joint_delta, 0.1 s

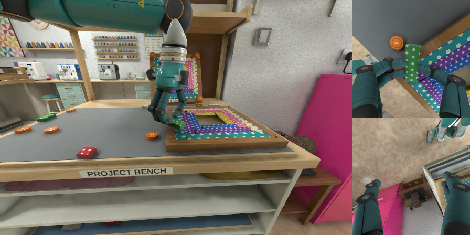R joints 97 126 -43 118 126 -109 -61, 294 -419 334, 0 0 -100, 0 100 0, 126, tips 0 -75 146, 12 74 147, -12 74 147. L joints 101 58 -76 108 -92 87 55, 472 135 63, -1 5 -100, 95 -31 -3, 21, tips 0 21 130, 12 -17 131, -12 -18 131. Torso joints 408. Base. Head 18 22. Camera 188 28 194, 88 28 -37, 30 -95 0

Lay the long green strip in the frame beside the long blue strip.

R500501499500500501499500i500500500 L520431493399477501279485t500494497i500504498m500504498
